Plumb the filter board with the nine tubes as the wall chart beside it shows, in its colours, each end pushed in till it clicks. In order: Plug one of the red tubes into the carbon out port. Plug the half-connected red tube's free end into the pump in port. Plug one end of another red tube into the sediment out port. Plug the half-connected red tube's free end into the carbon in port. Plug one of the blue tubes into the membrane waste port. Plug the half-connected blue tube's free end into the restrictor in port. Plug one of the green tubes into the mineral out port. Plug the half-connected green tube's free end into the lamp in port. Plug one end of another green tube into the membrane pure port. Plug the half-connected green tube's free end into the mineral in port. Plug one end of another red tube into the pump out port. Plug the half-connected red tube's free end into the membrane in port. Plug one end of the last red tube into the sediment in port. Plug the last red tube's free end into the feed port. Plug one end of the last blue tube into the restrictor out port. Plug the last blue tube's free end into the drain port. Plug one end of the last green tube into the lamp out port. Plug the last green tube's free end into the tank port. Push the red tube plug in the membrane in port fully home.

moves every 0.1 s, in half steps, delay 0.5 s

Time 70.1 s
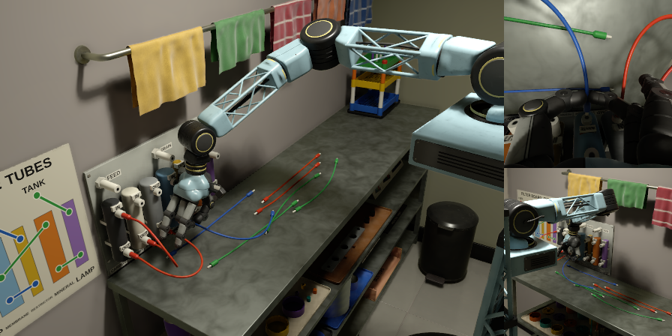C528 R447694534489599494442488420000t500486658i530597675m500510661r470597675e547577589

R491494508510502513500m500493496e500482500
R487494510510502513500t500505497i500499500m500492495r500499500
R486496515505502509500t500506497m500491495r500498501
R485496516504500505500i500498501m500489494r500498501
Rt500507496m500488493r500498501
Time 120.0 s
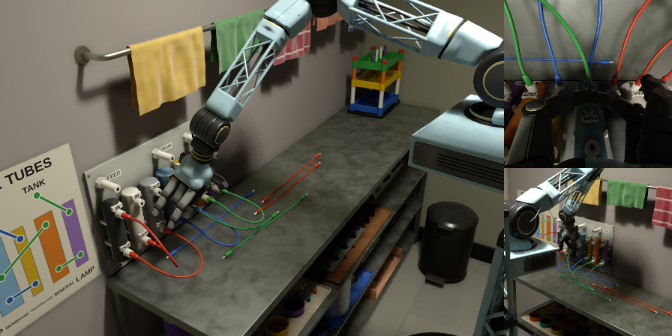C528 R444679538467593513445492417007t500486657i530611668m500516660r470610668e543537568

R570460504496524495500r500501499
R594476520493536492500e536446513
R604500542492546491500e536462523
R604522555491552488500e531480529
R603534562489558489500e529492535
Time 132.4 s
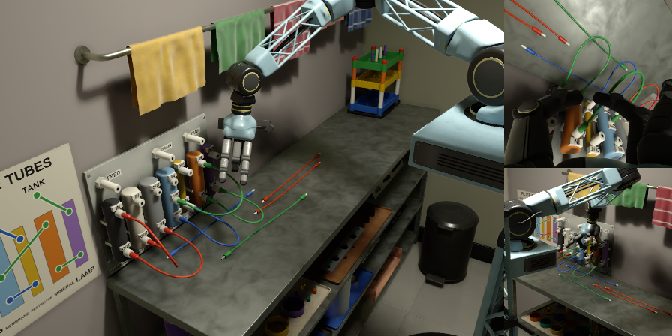C528 R484668566490599490509491401017t500479658i530624657m500519660r470625657e583542613

R521580534508450496500e490548503
R515558527507462498500e488536499
R507534518506478499500
R502514507503492500500
hold
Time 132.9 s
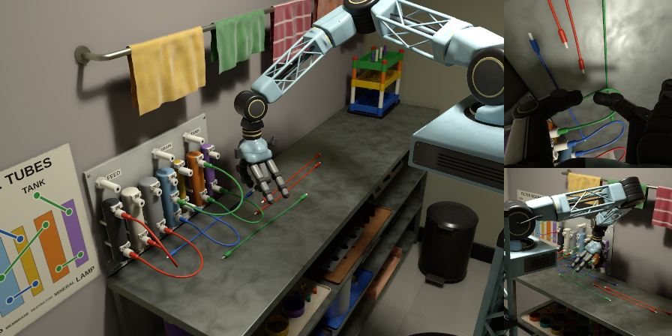C528 R496696578503600494571494430017t500479658i530624657m500519660r470625657e583562618

hold
hold
hold
R508520506500502500500
R515542514500504500500
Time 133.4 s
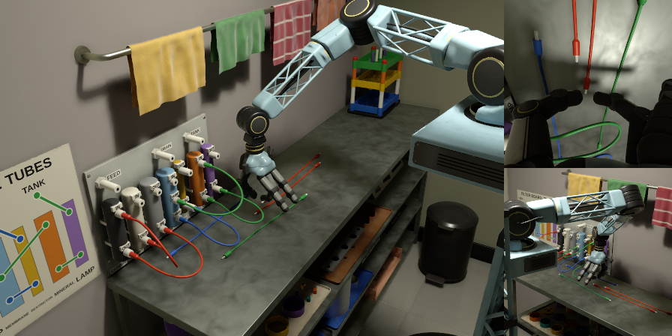C528 R497702581504600497581495441017t500479658i530624657m500519660r470625657e582567618

R513548515499506502500e505532506
R510544513499506502500e505534506
R508538506500504500500e505526504
R506530502t500503500m500499500e496522499
R502516501500502500500t500506500m500495500
hold
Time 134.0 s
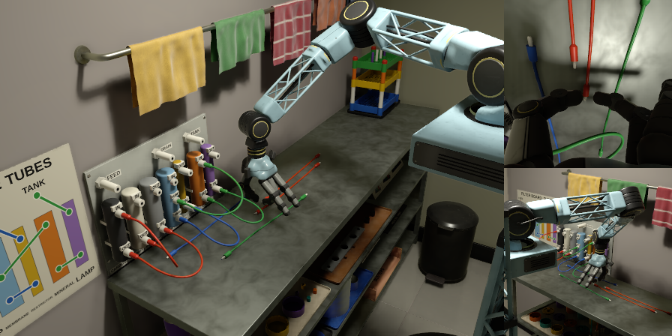C528 R499711583504600497579495438017t500479658i530624657m500519660r470625657e582571619

Rm500495500
Rt500503500m500495500
Rt500503500m500495500
Rt500504500m500495500
Rt500499500m500495500
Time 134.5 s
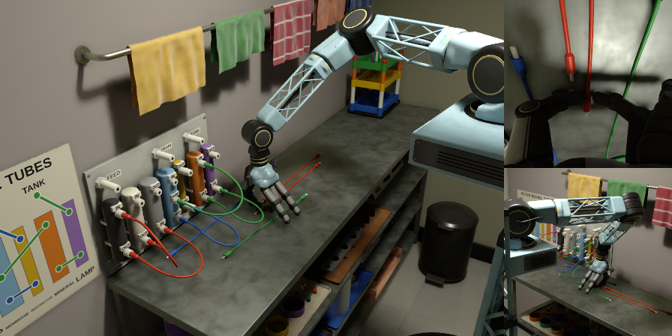C528 R500716584504600496577495437008t500484658i530624657m500515660r470625657e582576619

Rt500501498m500497498r500499501
Rt500504497i500495504m500493496r500494505
Rt500507496i500493506m500491494r500493506
Rt500504498i500492506m500495497r500492506
Ri500492506r500492506
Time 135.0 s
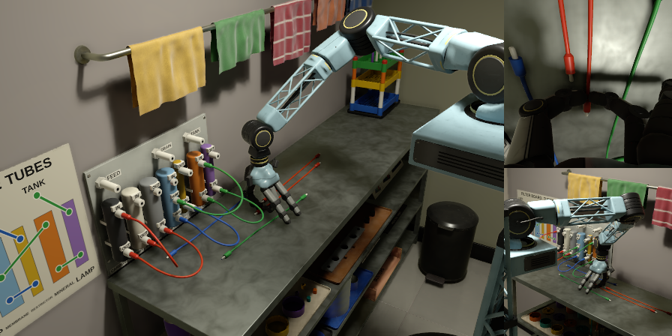C528 R500716584504600496577495437002t500486659i530624657m500511661r470625657e582576619

Ri500492506r500492506
Ri500492505r500492505
R500498500i500492505r500492505
R500494500t500504498i500492505m500494497r500492505
R502478497i500492505m500493497r500492505
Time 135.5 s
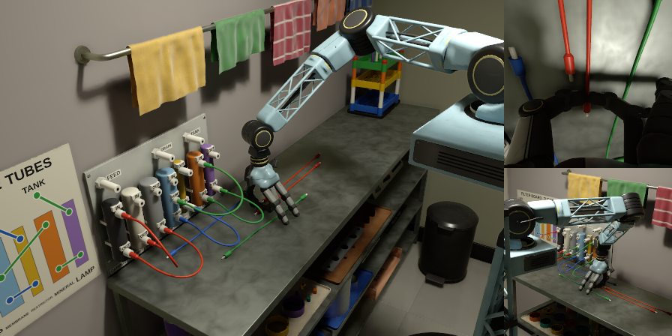C528 R500716584504600496577495437000t500486658i530615665m500510660r470615665e582576619

R507458491502502501500t500505498i500492505m500492496r500492505
R520434478502508501500i500492504r500493504e521444506
R533422460500514500500t500504498m500495497e528436506
R547422443498520499500m500494497e529430505
R555426429496526499500i500497501m500493496e521432499
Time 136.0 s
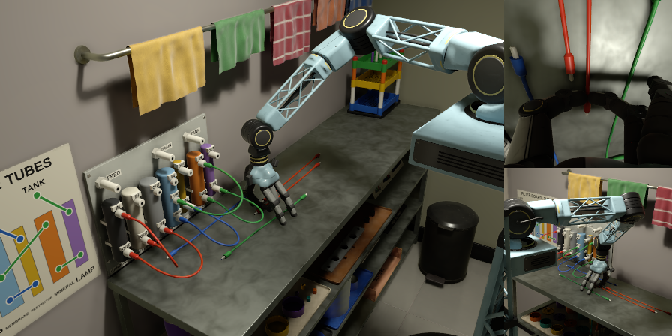C528 R501714584504600496577494437000t500486658i530605671m500510660r470604672e583574619

R552432416496530499500t500505497m500492495r500499500e515436494
R541436408496532499500t500506497m500491495e501444486
R520438402497534498500t500507496m500490494r500498500e484450478
R500440399496534499500m500489494r500498501
R480444396496534499500
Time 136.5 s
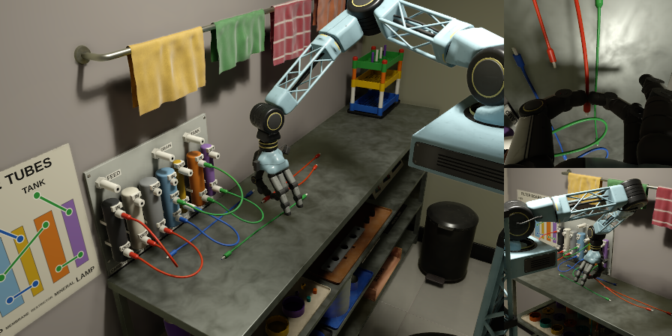C528 R510695572502600496567495426000t500486658i530597675m500510660r470598675e589556620

R463448398496536499500t500506497m500490495e446472456
R450452401496534499500t500503498i500504498m500494497r500503498e441480452
R442456405496534499500i500509496m500495498r500509495e438486449
R433460410497532500500i500512494r500512494e434488444
R428462414499532502500i500510494m500494497r500511494e436492443
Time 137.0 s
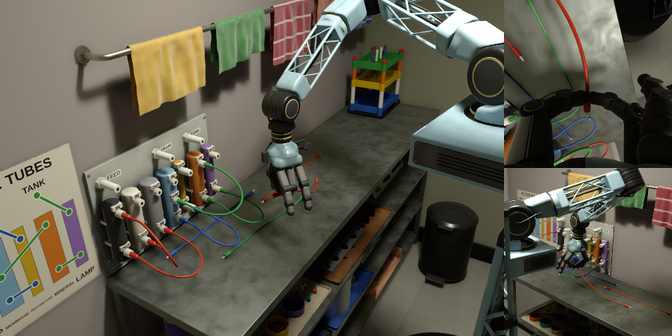C528 R514678545500600493540494409000t500487658i530595676m500509660r470595676e583542613

R422464417498532503500t500504498i500506497r500506497e440494441
R416464422496534502500t500505497i500502499m500493496r500501499e441494439
R410466433496538502500i500498501m500492495r500498501e444498439
R400468446498540503500t500506497m500491495r500496502e448502440
R394474471499540504500i500495502r500496502e453508446
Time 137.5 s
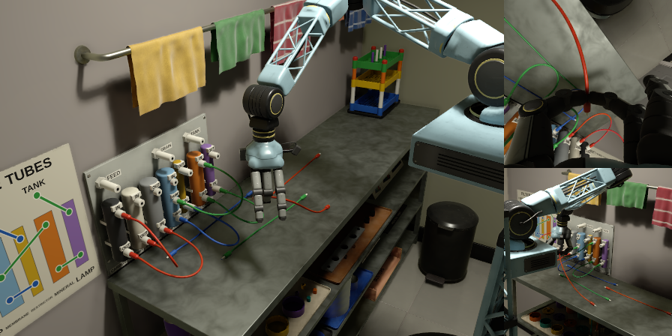C528 R495665517497600492505492400000t500486658i530607670m500509660r470607670e566537598

R388480497499542504500t500507496i500495503m500490494r500495503e462512455
R391492529499540504500i500495503m500489494r500495503e471522472
R398504553499534504500t500507496i500495503r500494503
R412518561499528504500i500495503m500488493r500495503
R427530558499520504500t500505497i500497501m500492496r500497501
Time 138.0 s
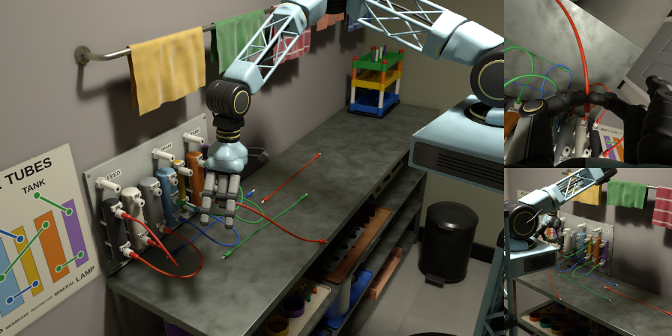C528 R471657503493599492473490404000t500487658i530605671m500509660r470605671e551538581

R448534541500512503500t500503498i500503498m500495497r500504498e485538496
R469532527i500508495r500509495e490534500
R486518515i500510494r500510494
R498506506i500508496r500507496
Ri500503499r500502499
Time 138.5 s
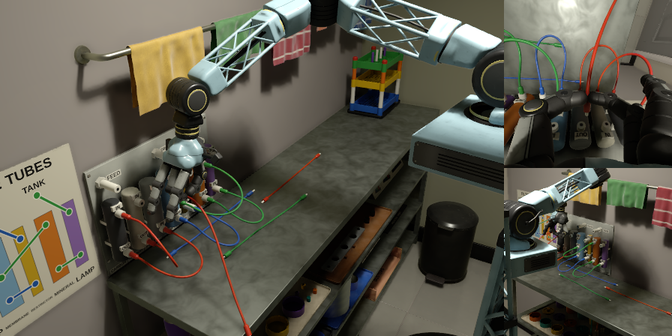C528 R443660516488599493445488417000t500487658i530597675m500509660r470597675e543546575

Ri500498502r500498502
Ri500495503r500495503
Ri500495503
R499498502
R490494510498502499500i500498501r500498501
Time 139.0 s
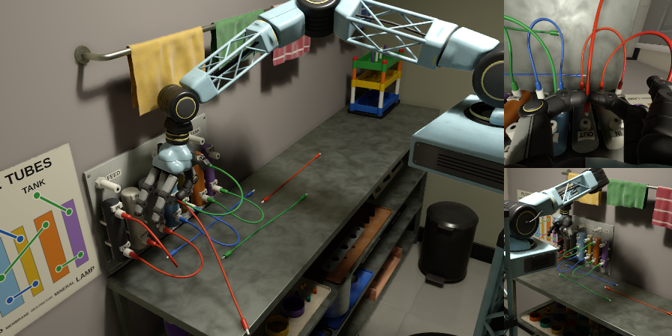C528 R441664518488599494444488418000t500486658i530608669m500510660r470608669e542550575

R481490515i500498501
R482494514498502499500
R489500507i500498501r500498501
R492504504502500501500i500499500
R492506507t500504498i500498501r500498501
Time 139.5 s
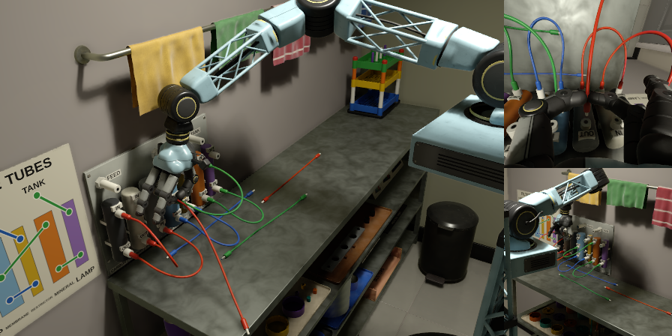C528 R440663519488599494444488418000t500486658i530603672m500510660r470603672e542551575

R492502507504502505500
R491496508507502511500r500498501
R490492510509502515500i500497501m500493496r500497501
R490494510507502513500t500505497
R486496515507502511500m500492496e501490498
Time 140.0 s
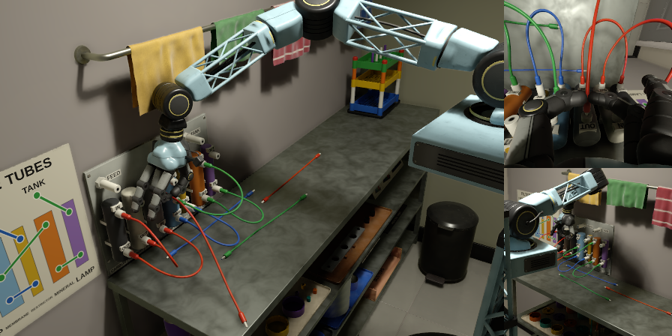C528 R436664521488599494443488419000t500486658i530600673m500510660r470601673e541552574

R484496518t500506497i500501500m500491495
R485496516m500490494r500501500
Rt500507496m500489494
hold
Rt500508496i500499501m500488493r500499501
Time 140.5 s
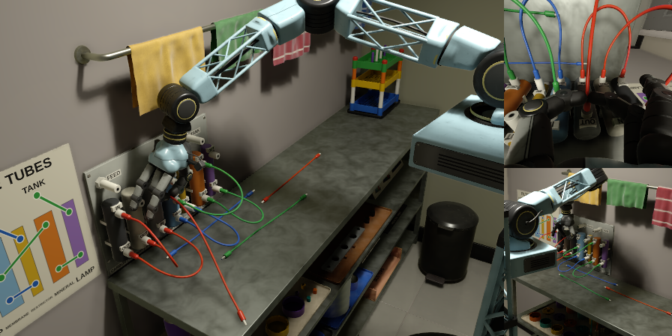C528 R434663523478598501443488419000t500486658i530597675m500510660r470598675e541548573

R491496511i500497501r500497501
R498496506
R504496498
R504498498
hold
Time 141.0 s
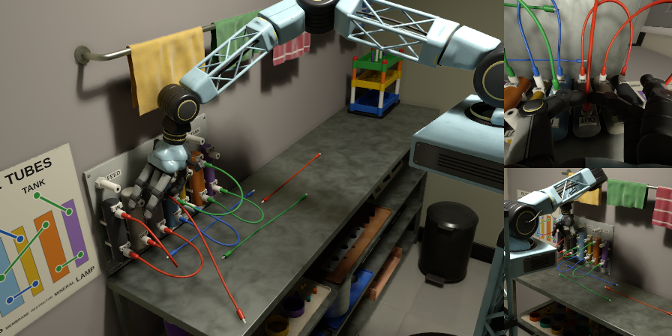C528 R434663523478597501443488419000t500487658i530598675m500510661r470598675e541548573

R502498501i500499501m500487492r500499501
R503498500
Rt500505497i500498501m500492496r500498501
R504498498m500491495
Rt500506496m500490494
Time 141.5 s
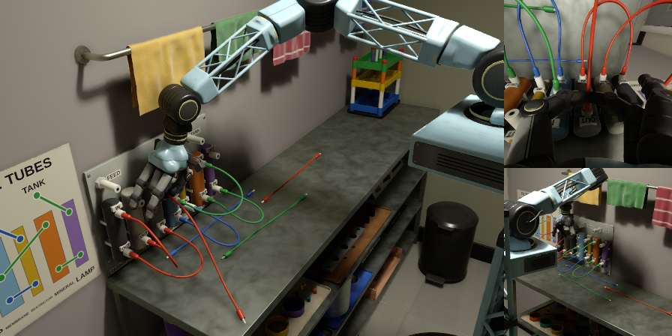C528 R434663523477597501443488419000t500487658i530596676m500510661r470596676e541547573

Rm500489494
Rt500507495i500501500m500488493r500501500
hold
Rt500508495
Ri500500499m500488493
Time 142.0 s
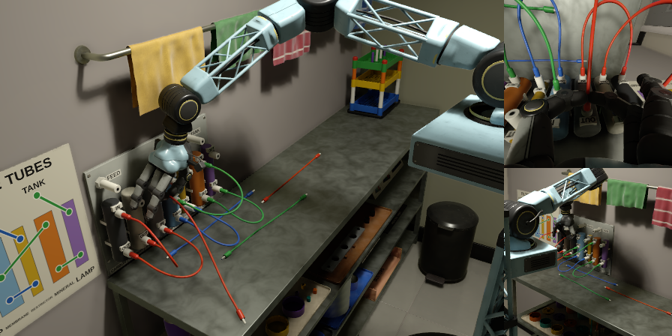C528 R434663523477597501443488419000t500487658i530593677m500509661r470593677e542546573

R503498500t500504497i500508496m500493495r500508496
R500498500t500497499i500520489m500502498r500520488
Rt500492499i500527483m500508499r500521487
R500498500t500492500i500521485m500509500r500516489
R502498501r500513490
R504494498500498500500t500497500i500505495r500509493
R518478486500484500500t500499500m500501500r500507495
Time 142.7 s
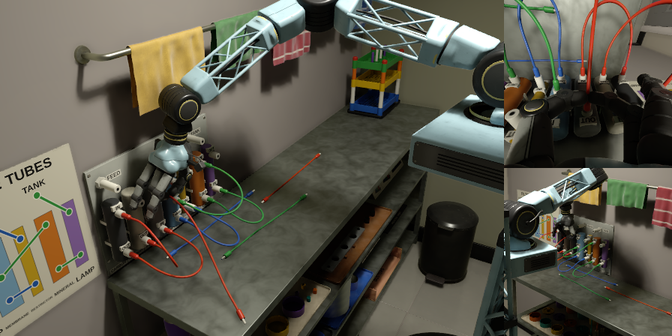C528 R434663523477597501443488419000t500487658i530599674m500510661r470599675e542547573

R533464470500466497500e517486521
R547472453499446492500i500501499e513504523
R552494439499430489500e504524518
R551520431500420487500e489540504
R551536428503416487500e477550490
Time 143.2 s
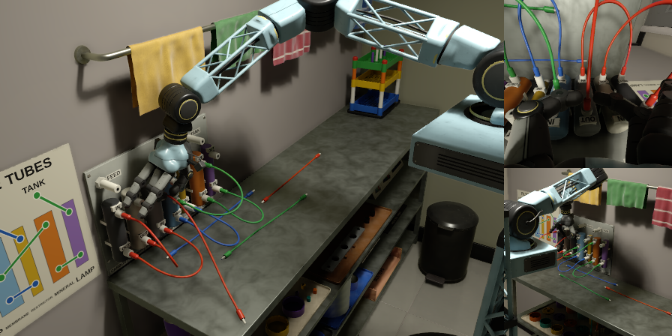C528 R435662522477597501445488418016t500479658i530623658m500519660r470623658e543545573

R549544427504416485500e472558481
R548548426505416486500e467554467
R548550428509416489500e464544455
R548550428510416490500e463540446
R548552428512418491500e462536438
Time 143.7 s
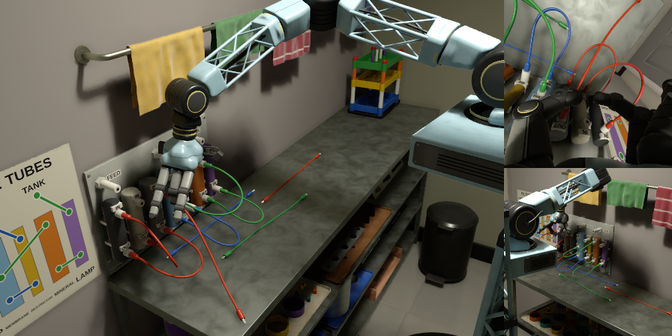C528 R449661505490599490509490401017t500479658i530624657m500519660r470623658e542551576

R547556430512418494500e465532435
R548558431512418497500e467530434
R551560431512418497500e470526431
R553562432513418500500e471524427
R551566434513418503500e476522430
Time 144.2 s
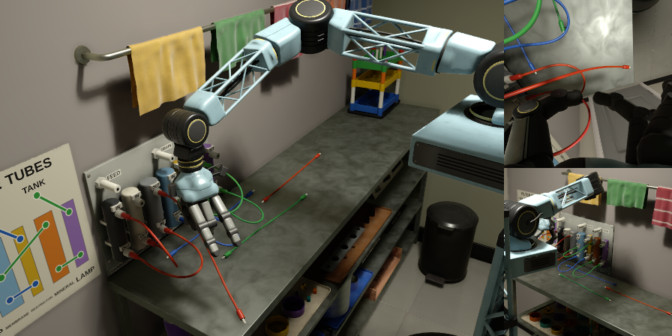C528 R463675485507600497577493436017t500479658i530624657m500519660r470623658e533563564

R549562440512422504500e481516437
R545554449510432503500e484514442
R537542463508448503500e489512456
R525528474505464504500e494510475
R513514487500480503500e497504488
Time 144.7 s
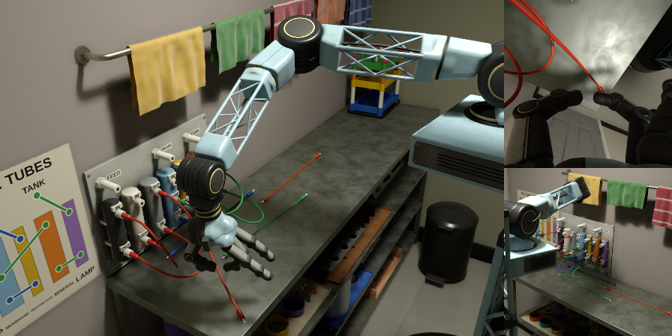C528 R475690469505599513600494501017t500479658i530624657m500519660r470623658e525570546

R505504496500494500500e500498497
R500498500
hold
R499502504
R494516518505502504500
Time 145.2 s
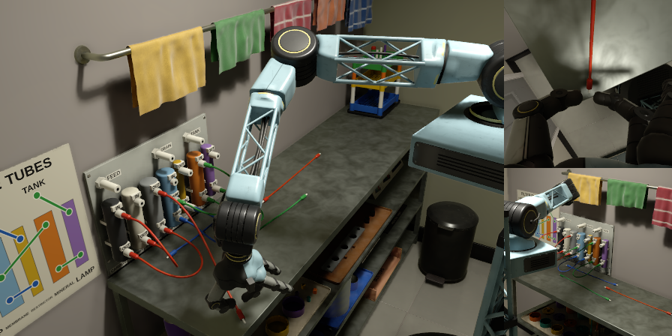C528 R484702458494598521586495550017t500479658i530624657m500519660r470623658e523573535

R490530533509502507500
R490536533512500507500e497514488
R490534525512500507500e497520485
R495530516511502506500
R498524509509502505500t500502500m500498500
